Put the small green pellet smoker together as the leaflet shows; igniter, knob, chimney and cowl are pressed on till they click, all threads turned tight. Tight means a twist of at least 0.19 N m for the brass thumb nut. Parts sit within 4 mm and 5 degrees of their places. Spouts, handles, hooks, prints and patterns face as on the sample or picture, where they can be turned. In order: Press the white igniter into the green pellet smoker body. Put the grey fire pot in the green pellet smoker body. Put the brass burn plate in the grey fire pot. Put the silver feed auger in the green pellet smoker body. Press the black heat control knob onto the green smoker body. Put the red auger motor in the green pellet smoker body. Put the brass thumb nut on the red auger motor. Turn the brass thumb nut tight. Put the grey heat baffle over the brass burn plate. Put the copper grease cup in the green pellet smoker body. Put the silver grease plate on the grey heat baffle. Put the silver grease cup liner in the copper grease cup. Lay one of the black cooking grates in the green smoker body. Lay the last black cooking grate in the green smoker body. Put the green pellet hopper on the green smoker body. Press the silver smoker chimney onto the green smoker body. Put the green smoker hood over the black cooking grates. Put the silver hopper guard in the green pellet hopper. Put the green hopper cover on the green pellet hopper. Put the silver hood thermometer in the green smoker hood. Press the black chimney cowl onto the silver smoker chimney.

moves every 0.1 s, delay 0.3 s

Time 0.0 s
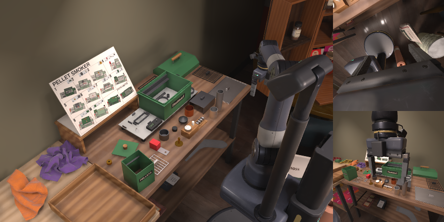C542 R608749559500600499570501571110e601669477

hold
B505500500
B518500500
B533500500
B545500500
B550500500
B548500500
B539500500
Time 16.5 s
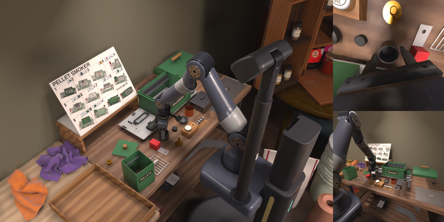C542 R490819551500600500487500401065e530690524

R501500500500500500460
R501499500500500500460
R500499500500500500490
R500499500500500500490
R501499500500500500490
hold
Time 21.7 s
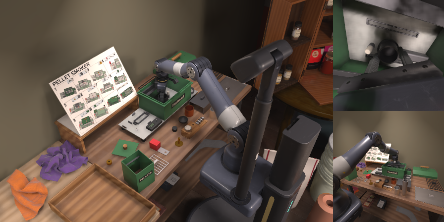C542 R488810618500600500487500401055e532715556

hold
hold
R501500500
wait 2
R501492500
R501483499
R503468494
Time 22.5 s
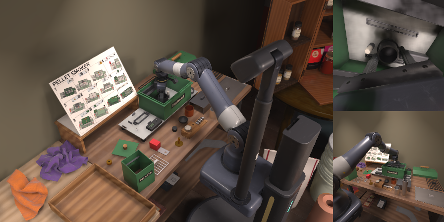C542 R488810618501600499487499401063e532715556

R504456488500500500462
R507452478
R510458469
R512463462
R513469459500501501500
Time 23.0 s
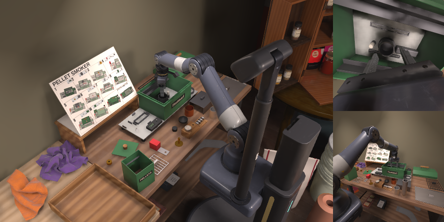C542 R489795615501600500487500401059e534708552

R514480454
R515491449
R516497448
R516500449
R516506450
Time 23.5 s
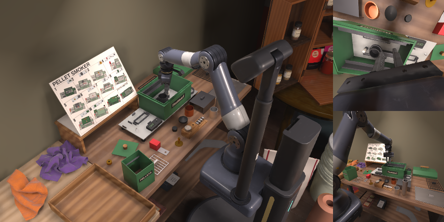C542 R495780593500600500487500401025e543687534

R515514452
R513524457
R512532460
R511536462
R511537463
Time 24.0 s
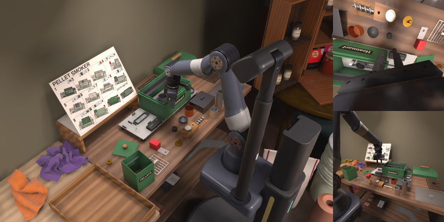C542 R504785563500600500486500401025e553676516

R511538464499500501500
R511537466
R508529475
R504520486
R502510494
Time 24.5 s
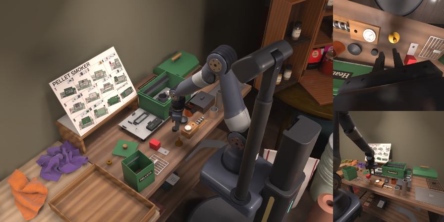C542 R510806543500600500486500401025e548677514

hold
hold
hold
hold
R501507501
R501514501
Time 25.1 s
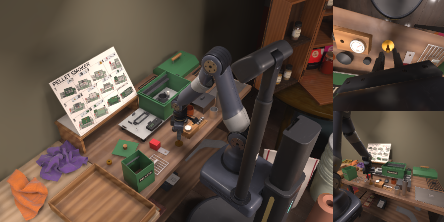C542 R511811539500600500486499401025e545678515

R501516501
R501513500
R501507500
hold
hold
R500500500500500500475
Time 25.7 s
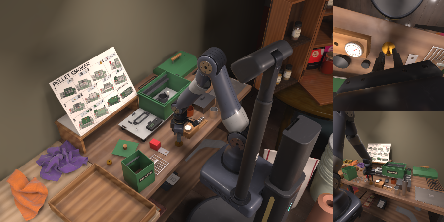C542 R511818540500600499486499401025e540682519

hold
hold
hold
hold
hold
hold
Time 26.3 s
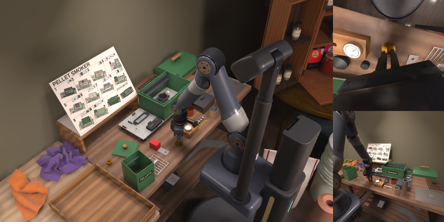C542 R511818540500600499486499401012e539682519

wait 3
R501492500
R501482501
R500466506
R497454513
R494451523
R492456531
R490459536
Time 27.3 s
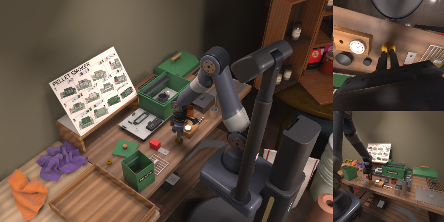C542 R510808541500600499486499401012e549676513

R490459537
R490459537
R490461538
R489468542
R487477546
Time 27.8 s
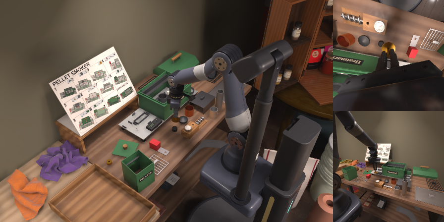C542 R505784559500600499486499401012e555674513

R486488549
R485497552
R485506551
R486513550
R487524545
